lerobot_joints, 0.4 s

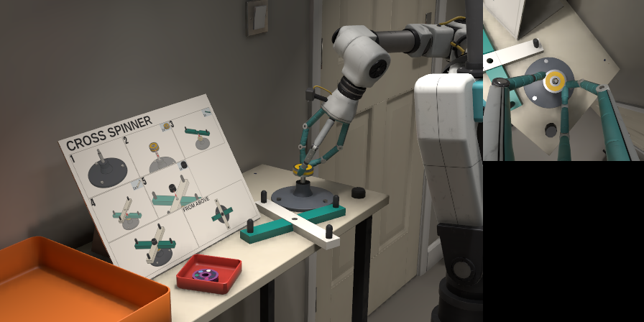R joints 98 65 -83 137 -109 81 -33, 467 -161 883, 45 11 -89, 28 -96 3, 29, tips 0 -47 200, 7 7 199, -2 5 198. Torso joints 247. Base. Camera -398 1278 1476, 56 -76 -33, -81 -59 -1
{"j1.pos": 97.6, "j2.pos": 64.7, "j3.pos": -83.1, "j4.pos": 137.1, "j5.pos": -109.1, "j6.pos": 80.5, "j7.pos": -33.3, "grip.pos": 16, "thumb_x.pos": 0.0, "thumb_y.pos": -46.7, "thumb_z.pos": 199.6, "index_x.pos": 7.1, "index_y.pos": 6.9, "index_z.pos": 199.2, "middle_x.pos": -2.3, "middle_y.pos": 5.0, "middle_z.pos": 198.2, "t1.pos": 246.7, "forward.pos": 0.0, "left.pos": 0.0, "turn_left.pos": 0.0}

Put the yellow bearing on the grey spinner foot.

{"j1.pos": 96.2, "j2.pos": 64.7, "j3.pos": -83.9, "j4.pos": 137.2, "j5.pos": -111.0, "j6.pos": 79.7, "j7.pos": -32.9, "grip.pos": 8, "thumb_x.pos": 0.0, "thumb_y.pos": -27.0, "thumb_z.pos": 197.5, "index_x.pos": 0.0, "index_y.pos": -0.3, "index_z.pos": 196.2, "middle_x.pos": 6.9, "middle_y.pos": -14.0, "middle_z.pos": 190.4, "t1.pos": 246.7, "forward.pos": -0.1, "left.pos": 0.1, "turn_left.pos": 0.0}
